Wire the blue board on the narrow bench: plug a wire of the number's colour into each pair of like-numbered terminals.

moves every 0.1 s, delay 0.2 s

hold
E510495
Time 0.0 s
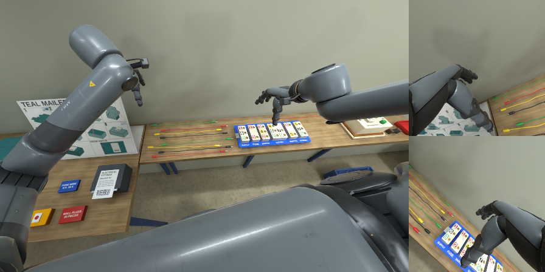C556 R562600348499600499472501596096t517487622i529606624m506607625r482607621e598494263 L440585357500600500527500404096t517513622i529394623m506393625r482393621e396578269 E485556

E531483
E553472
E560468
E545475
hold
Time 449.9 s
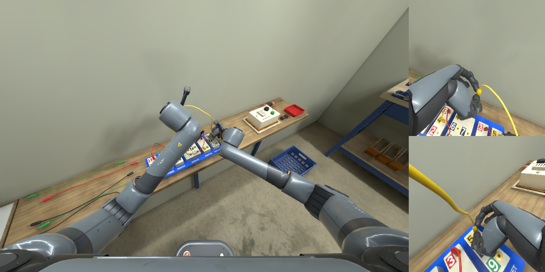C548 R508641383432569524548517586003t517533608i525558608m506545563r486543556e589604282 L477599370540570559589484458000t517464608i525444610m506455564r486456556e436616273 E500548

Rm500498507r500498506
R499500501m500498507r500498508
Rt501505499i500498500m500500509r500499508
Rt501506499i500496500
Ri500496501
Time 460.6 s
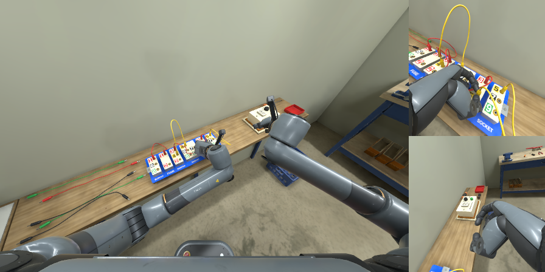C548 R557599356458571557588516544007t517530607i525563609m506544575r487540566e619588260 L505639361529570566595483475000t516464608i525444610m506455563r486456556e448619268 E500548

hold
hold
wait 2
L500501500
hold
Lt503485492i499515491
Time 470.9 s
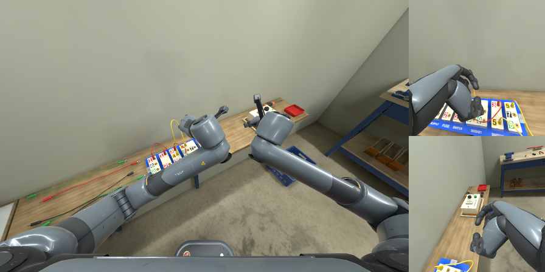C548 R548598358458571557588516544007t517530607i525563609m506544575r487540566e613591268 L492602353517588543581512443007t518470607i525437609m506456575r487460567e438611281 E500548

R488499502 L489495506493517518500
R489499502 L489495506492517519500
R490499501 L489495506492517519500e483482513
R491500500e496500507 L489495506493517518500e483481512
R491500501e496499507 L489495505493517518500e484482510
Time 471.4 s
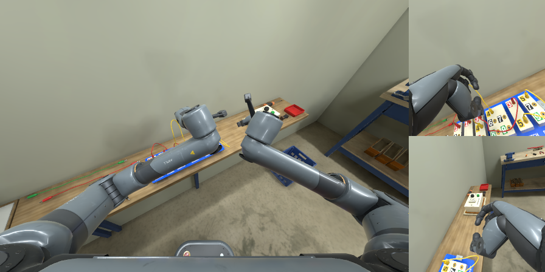C548 R541598358458570558588516545007t517530607i525563609m506544575r487540566e609593273 L485600355496596527552525418007t518470607i525437609m506456575r487460567e429604287 E500548

R492500501 L490495505493517518500e486483508
R493499501500500501500 L490496505492516518500e486483508
R494499501 L490496505492516518500
R495500500 L490496505493516517500
R495500500 L491497504494515515500
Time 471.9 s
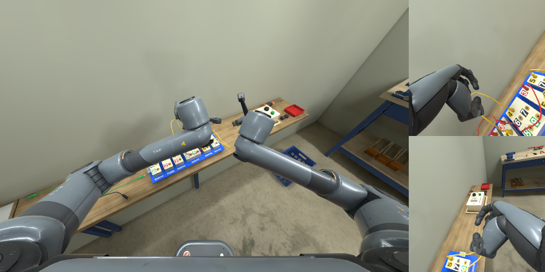C548 R537597359458570558588516545007t517530607i525563609m506544575r487540566e606594277 L479597358470594518516524404007t518470607i525437609m506456575r487460567e421594293 E500548

R496500500 L493498502495512512500
R497500500 L494498501496508509500
L497498501
hold
L500500500500500500500
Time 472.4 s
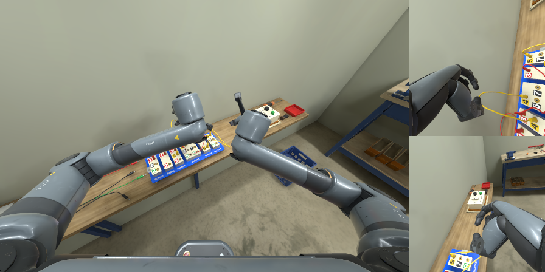C548 R534597359458570558588517545007t517530607i525563609m506544575r487540566e604594279 L474595360451585518487513402007t518470607i525437609m506456575r487460567e416587295 E500548

R500499500 L500500500
hold
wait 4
B500500502
B500500508
B500500518
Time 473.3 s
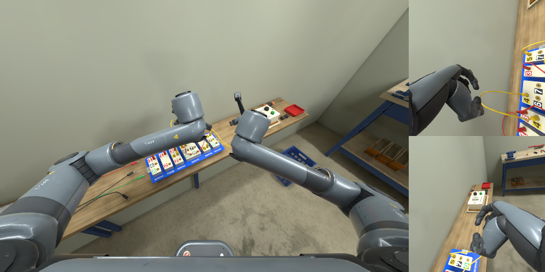C548 R534597359458570558588517545007t517530607i525563609m506544575r487540566e604594279 L473595360450585518486512402007t518470607i525437609m506456575r487460567e415587295 E500548

B500500528
R497499500 L498500500 B500500537
B500500545
B500500553
L499500499 B500500559
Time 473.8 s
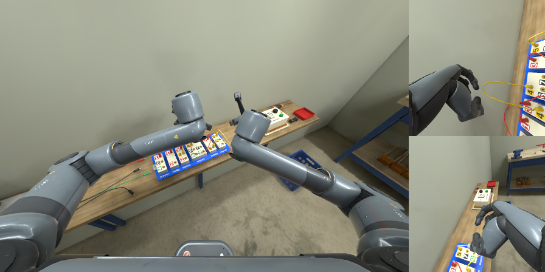C548 R534597359457570558588517545007t517530607i525563609m506544575r487540566e604594279 L473595360450585518486512402007t518470607i525437609m506456575r487460567e415587295 E500548

L499500499 B500500565
R499500500 B500500570
B500500575
B500500579
B500500582
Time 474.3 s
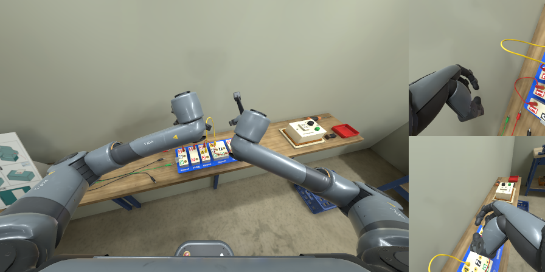C548 R534597359458570558588517545007t517530607i525563609m506544575r487540566e604594279 L473595360450585518486512402007t518470607i525437609m506456575r487460567e415587294 E500548

B500500584
B500500584
B500500584
B500500582
B500500579
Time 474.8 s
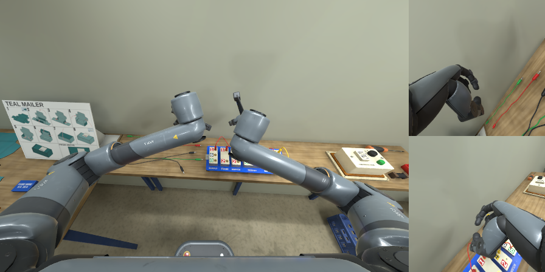C548 R534597359458570558588517545007t517530607i525563609m506544575r487540566e604594279 L473595360450585518486512402007t518470607i525437609m506456575r487460567e415587294 E500548

B500500575
B500500571
B500500565
B500500559
B500500552
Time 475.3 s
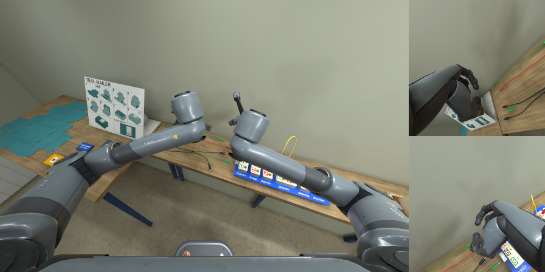C548 R534597359458570558588517545007t517530607i525563609m506544575r487540566e604594279 L473595360450585518486512402007t518470607i525437609m506456575r487460567e415587294 E500548

B500500544
R501500499 B500500535
L501500500 B500500527
R502500500 B500500517
R502500500 L502499500 B500500508
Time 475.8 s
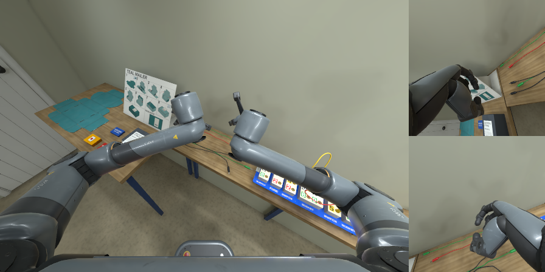C548 R534597359458570558588516545007t517530607i525563609m506544575r487540566e604594279 L473595360450585518486512402007t518470607i525437609m506456575r487460567e415587294 E500548

L502499500
hold
hold
hold
R499500502t500499500i500501500 L498506504t499502500i500498500
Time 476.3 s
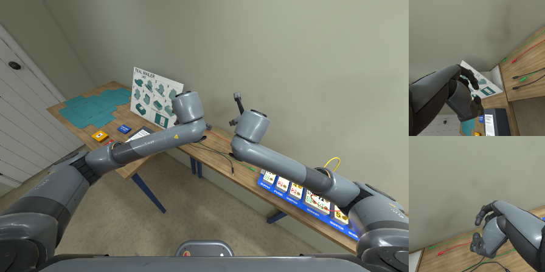C548 R534597359458570558588517545007t517530607i525563609m506544575r487540566e604594279 L473595360450585518486512402007t518470607i525437609m506456575r487460567e415587295 E500548

R499500504 L497513508t499504500i500496500
R499501507 L495523513i500497500
R499501509 L494530518500499500500t500502500
R498502510 L493537523501499500500
R498502512 L492542526
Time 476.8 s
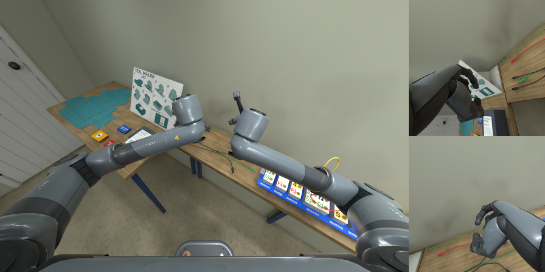C548 R534597361458570558588516545009t517529607i526564609m506544575r487540566e603594280 L472601363450585517486512402011t517473607i526434609m506456575r487460567e415588294 E500548

R498501513 L491544527501499500500e501505497
R498501513 L491543527
R499502511 L492539525
R499501509501500500500 L494534521501500499500
R499500507 L495525515
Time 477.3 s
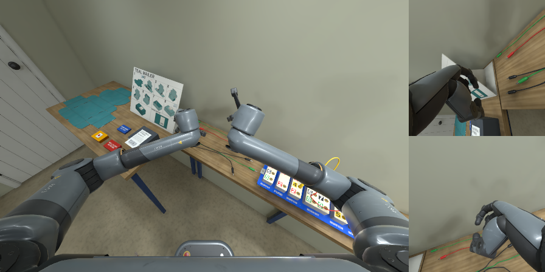C548 R533598367458570558588517545009t517529607i526564609m506544575r487540566e601594283 L468622377449585517489513401012t517474607i526434609m506456575r487460567e416591292 E500548

R499500505 L496517510
L498508505
L500503501
hold
hold
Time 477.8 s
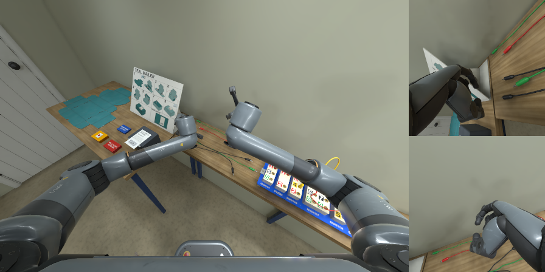C548 R532599371458569558588516545009t517529607i526564609m506544575r487540566e600594284 L466634384450585517489513402012t517474607i526434609m506456575r487460567e419593292 E500548

L500503500501500503500
L500509499502501506500
L501517499504502510500
L502525498505503512500
L503530498505503513500e512506501
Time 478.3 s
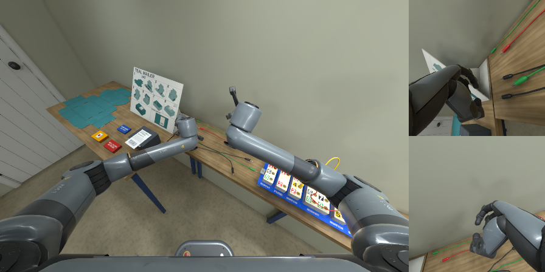C548 R532599371458569558588516545009t517529607i526564609m506544575r487540566e600594284 L466636384447582519488515402012t517474607i526434609m506456575r487460567e420594292 E500548

L502533498505502511500e513506501
L501527499503502507500e511506499
L500519499501501503500
L499510500
hold
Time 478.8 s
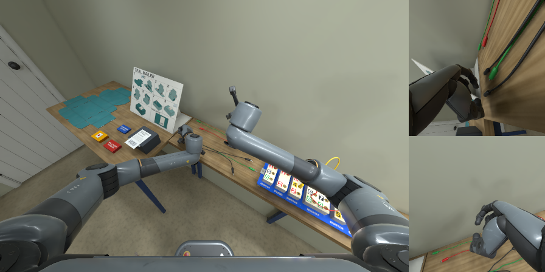C548 R532599370458569558588516545009t517529607i526564609m506544575r487540566e599594284 L466651384433569527480519404012t517474607i526434609m506456575r487460567e426597292 E500548

hold
hold
L500501499
L500502499
L500504500
L500504500
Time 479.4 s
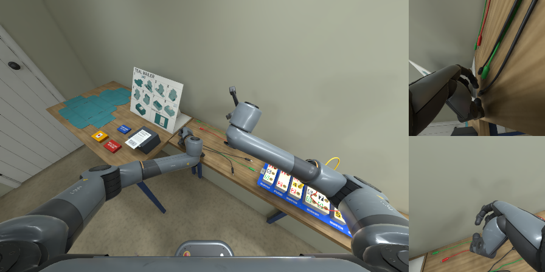C548 R532599371458569558588516545009t517529607i526564609m506544575r487540566e600594284 L466654384432568528480519404012t517474607i526434609m506456575r487460567e427598292 E500548

L500504500
L500504500
L500504500t501495500i500505500
hold
hold
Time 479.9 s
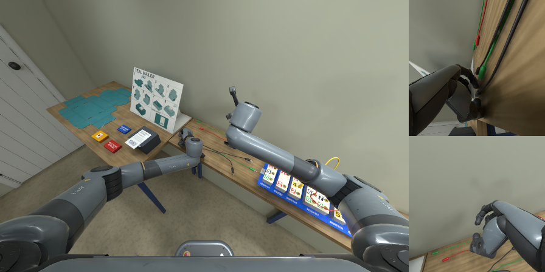C548 R532599371458569558588516545009t517529607i526564609m506544575r487540566e600594284 L466655384432568528480519404012t516473607i526434609m506456575r487460567e427599292 E500548

Li499505500
Li500505500
Lt500499500
Lt500498500i500505500
Lt500497500i500505500
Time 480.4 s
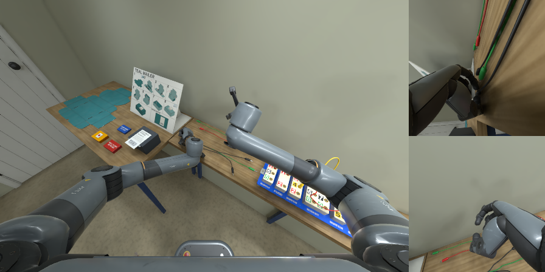C548 R532599371458569558588516545009t517529607i526564609m506544575r487540566e599594284 L466655384432568528480520404004t518468607i525439609m506456575r487460567e428599292 E500548

Lt500497500i500505500
Lt500497500i500505500
Lt500497500i500505500
Lt500500499i500502499
Lt501497498i500505497m500500498r500500498
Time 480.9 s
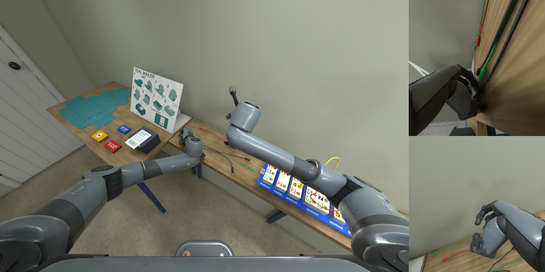C548 R532599371458569558588516545009t517529607i526564609m506544575r487540566e599594284 L466655384432568528480520404000t517465608i525442609m506456575r487460567e428599292 E500548

Lt501494496i499508495m500500497r500500497
Lt501493497m500500497r500500497
Lt501493497i499509496m500500497r500500497
Lm500500497r500500497
Lm500500497r500500497
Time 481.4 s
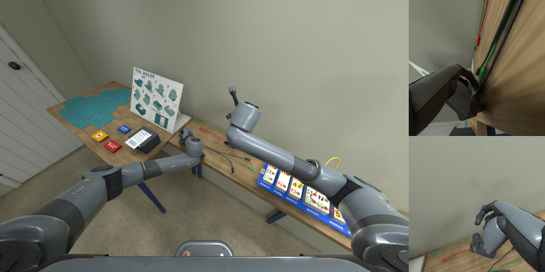C548 R532599371458569558588516545009t517529607i526564609m506544575r487540566e600594284 L466655384432568528480520404000t517464606i525443608m506456572r487460564e428599292 E500548

Lm500500497r500500497
R499502499499500499500t500495500i501505500 L498500498t502486493i499515491m500500497
R499504497497499497500 L499492498500500500500t504478487i498522484m500500497r500499498
R499506495496497494500 L498484499501497495500t505476485i498523482m500500497r500499498
R499507493494496492500e502493505 L498479499503493487500t505479488i499521484m500500497r500499498
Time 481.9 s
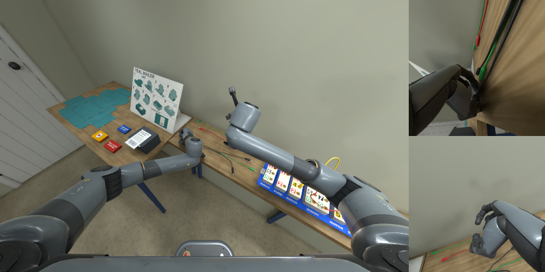C548 R532599370458570558588516545012t517526607i526567609m506544575r487540566e599594284 L466654384432568528480519404000t517464607i525443609m506456567r487460560e427599291 E500548

R498509490492496490500e501492507 L498482497504489482500t504483491i499518487m500500497r500499497
R498511488491495489500 L497489497505488479500t503488494i499514491
R497513488490495488500 L497494496506487478500t503489495i499513492m500499499r500499499
R497514488490494487500 L497496496506487478500r500499500
R497514488490494486500 L497496496505487478500
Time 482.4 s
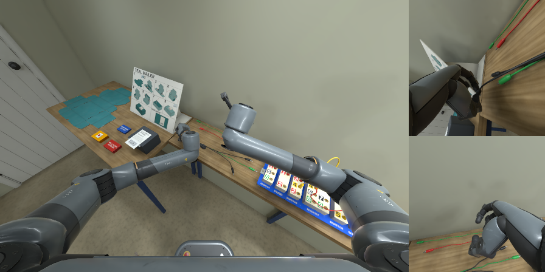C548 R532605365467583545586507550016t517524607i526569609m506544575r487540566e600591287 L465647382450583524502529404000t516464607i525443610m506456563r487458556e423599289 E500548

R497515487490494486500 L496496496505488478500e492507488
R497514487490494487500 L496496496506488478500e492507488
R497514487489494487500 L496496495506487478500e494509486
R497514487489495487500 L497497495505487478500e496510484
R496515488490494487500e496485514 L497497495505487478500e497510484
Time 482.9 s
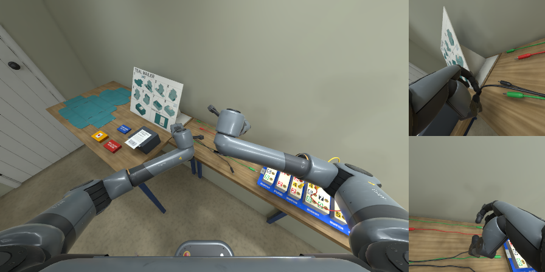C548 R531613357487596526580495559016t517524607i526569609m506544575r487540566e597589290 L465645380482595525537530412000t517464607i525443610m506455563r486457556e419604282 E500548

R496515488490494488500e500468520 L497497495505487478500
R497514488490495487500e499460523 L497497495506487478500
R497514487490495487500e493463522 L497498495506488478500
R497515487489494487500e489470519 L497498494506488478500
R497515487489494487500e487473517 L496498491505487478500
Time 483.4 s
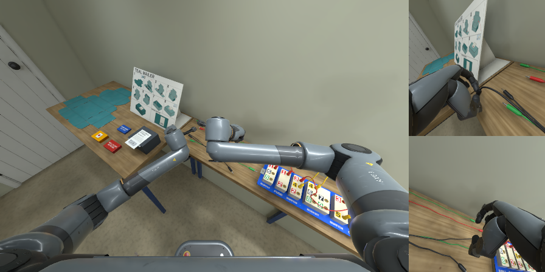C548 R530621350510599508571488569016t517524607i526569609m506544575r487540566e594578299 L464643378515592535567517427000t517464607i525443610m506455563r486457556e418610273 E500548

R497515487489494488500e483476516 L495498487505487478500
R497515487490494488500e480479515 L493499478505488478500
R496515487490494487500e477484514 L489499467505489480500
R496514488491495488500e477488512 L486499459504492485500
R497512489492496490500e480491509 L486499457503495492500t504487493i499514490m500500501
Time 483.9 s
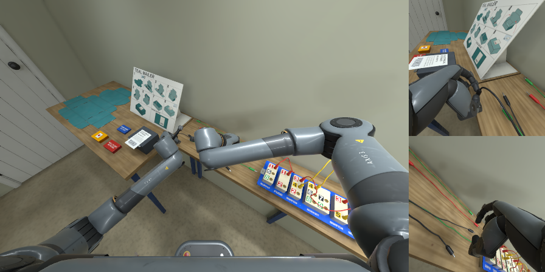C548 R530630342534594492560485579016t517524607i526569609m506544575r487540566e586564308 L462642370540577550583492445000t517464607i525443610m506455563r486457556e417616259 E500548

R498510491493496492500e482493507 L488499462501498497500t504484492i499516488
R499508493494497493500e486496505 L492500472t504482490i498518486
R499506496496498496500e491498503 L496501484t505480488i499520484
L498500494500500500500
R500501500500500500500 Lt504484492i499517488m500500499r500499499
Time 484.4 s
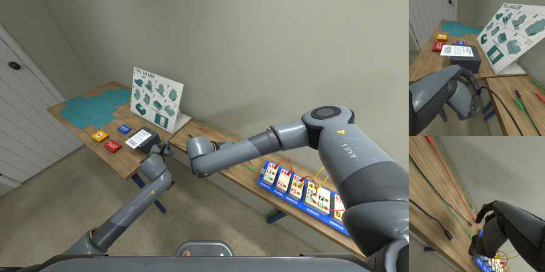C548 R530635337550585484551486585016t517524607i526569609m506544575r487540566e576560313 L457641352545570555585484451000t517464607i525443610m506455563r486457556e412617237 E500548

Lt503488494i499513491
hold
Lr500500501
R500502500499500498500t500501500i500499500
R500507499498499495500t501505499i500495498m500500498r500500499e492500502
R501514497498498492500t500502500i500498500m500500499r500499500e482501504
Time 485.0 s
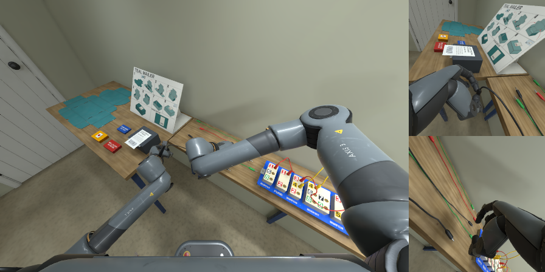C548 R529635337550585483551486585016t517524607i526569609m506544575r487540566e575559313 L456641351545570555585484451000t517464607i525443610m506455563r486456555e411617235 E500548

R502521496497497489500t500506498i499495498m500500498r500500498e476504504
R502526497496496488500t500499500i500500501m500500501r500500501e470505504
R502530497496496488500t500498501i500501501e465505503
R501529498498497491500e468504501
R500524498499499496500e475503500
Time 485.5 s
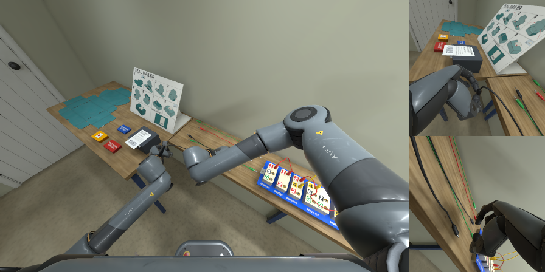C548 R531644335564575482545483588009t518529606i526564607m506544573r487540565e564561314 L456641351545570555585484451000t517464607i525443610m506455563r486456556e411617235 E500548

R500515499i500501500e485500500
R501507500500500500500e494499500
Re498500500
hold
hold
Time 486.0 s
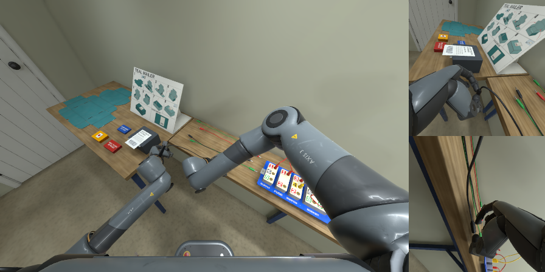C548 R531654335571568482541481589013t518526608i526567609m506544575r487540567e553563314 L456641351545570555585484451000t517464607i525443610m506455563r486456556e411617235 E500548

hold
R500501500
R500503500
R500503500
R500503500
R500503499
R500503499t500505500i499495500
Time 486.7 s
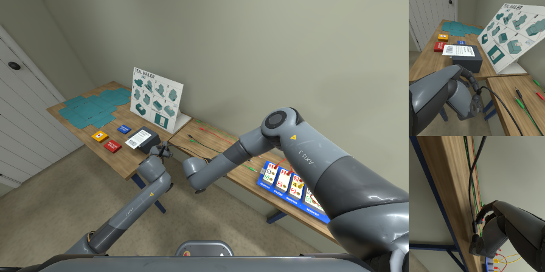C548 R531655335571568482541481589013t517526608i526567609m506544575r487540567e553563314 L456641351545570555585484451000t517464607i525443610m506455563r486456556e411617235 E500548

hold
R501502500i499495500
Ri500495500
R500503499
Rt501501500i500495500
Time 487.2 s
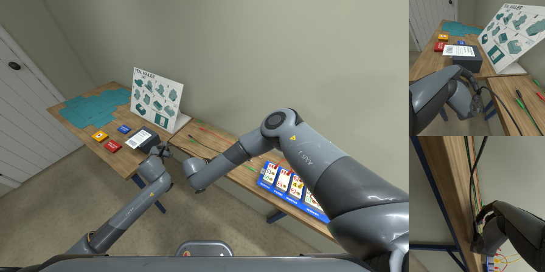C548 R531656335571568482541481589007t516530607i525564609m506544575r487540567e553564314 L456641351545570555585484451000t517464607i525443610m506455563r486456556e411617235 E500548

Rt501502500i500495500
hold
Rt500503500i499495500
Rt500503500
Rt500504500i500495500
